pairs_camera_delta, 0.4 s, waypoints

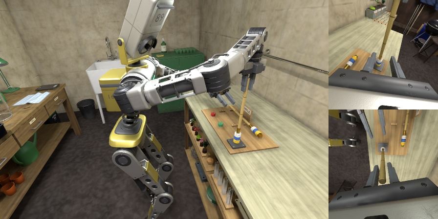R 362 -95 723, 7 87 49, 93 -23 28, 24. L 335 -34 855, 36 76 -54, -93 24 -29, 40. Base. Camera 627, -7 -87 -49

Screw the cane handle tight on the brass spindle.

R: position x=+0 y=+0 z=+0 rotation rx=-3.8 ry=-47.6 rz=-26.8 | L: position x=+0 y=+0 z=+0 rotation rx=+0.0 ry=+0.0 rz=+0.1 | base forward=+0 left=+0 turn_left=+0.0
